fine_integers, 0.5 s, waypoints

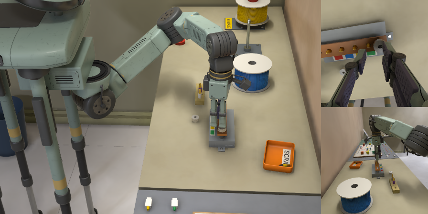R 632 -139 813, 0 0 -100, -18 -98 0, 29. Base. Camera 579 -1369 1719, -8 81 -58, 100 7 -4
63200,-13940,81271,-31280,2879,3,2914,0,0,0

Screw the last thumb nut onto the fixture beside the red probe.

58162,-6551,81321,-30859,-5833,20,3415,-14,8,0
